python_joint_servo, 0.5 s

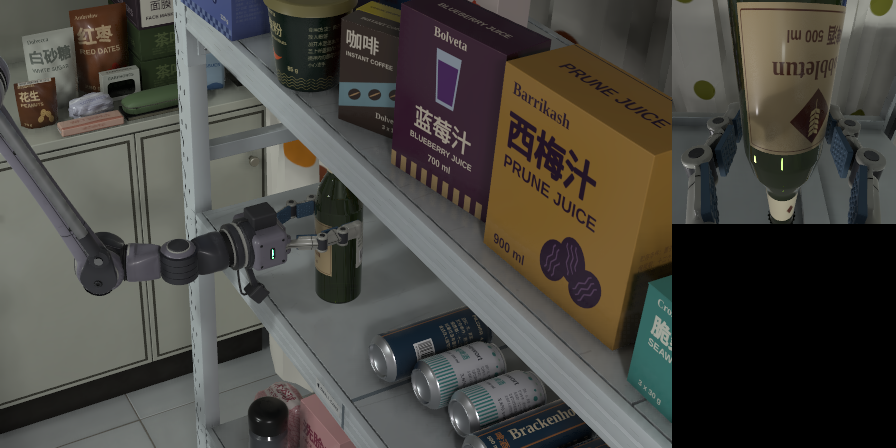R joints 25 22 154 91 25 -91, 548 -145 142, 100 0 1, 0 100 0, 66. Camera -101 -1279 1008, 41 72 -56, 88 -48 3
arm.servo_j([0.439, 0.385, 2.689, 1.590, 0.444, -1.593])
arm.gripper.move(0.066)

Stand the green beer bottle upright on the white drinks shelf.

arm.servo_j([0.444, 0.418, 2.737, 1.597, 0.448, -1.599])
arm.gripper.move(0.056)
